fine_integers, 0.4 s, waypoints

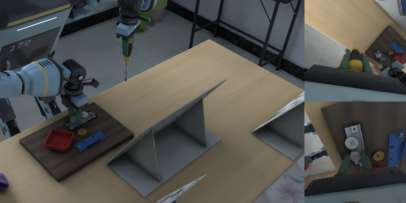R 438 -36 824, 1 -1 -100, 100 0 1, 33. L 436 223 1023, 1 0 -100, 37 -93 1, 29. Base. Camera 1439 -730 1895, -52 58 -63, 70 71 8
43838,-3563,82368,22146,22096,-26,3311,43589,22254,102287,30794,5958,72,2900,0,0,0

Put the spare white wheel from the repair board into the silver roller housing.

43839,-3567,82278,22143,22095,-30,4711,43588,22255,102338,30793,5958,72,0,-2,-9,-1
